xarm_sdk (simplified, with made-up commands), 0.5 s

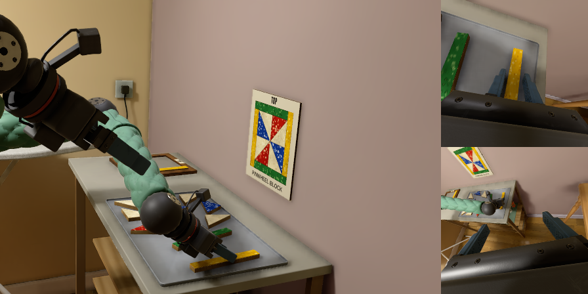R 466 -568 372, 74 32 -60, 31 -94 -12, 110. L 804 -281 30, 81 7 -59, 9 -100 0, 35. Base. Camera 311 -1188 540, 44 87 -24, 90 -44 7
right.set_servo_cartesian([466.1, -568.1, 371.8, -168.9, -52.5, 9.3])
right.set_gripper_position(850)
left.set_servo_cartesian([803.8, -281.1, 30.5, 179.6, -53.9, 5.4])
left.set_gripper_position(274)
base.move(0.0, 0.0, 0.0)

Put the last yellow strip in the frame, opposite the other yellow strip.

right.set_servo_cartesian([465.8, -568.1, 371.9, -169.0, -52.6, 9.4])
left.set_servo_cartesian([803.0, -281.1, 28.7, 179.6, -53.9, 5.4])
left.set_gripper_position(135)
